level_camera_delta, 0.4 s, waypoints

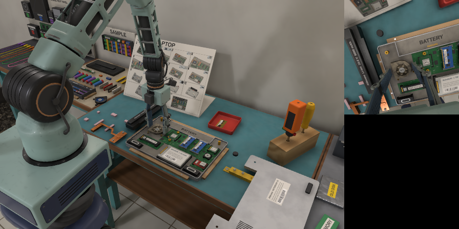R -69 671 906, 0 100 1, 81 1 -58, 68. Base. Camera 709, -1 56 83, 100 2 0

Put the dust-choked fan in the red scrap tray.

R501503500499501499484 B500500500
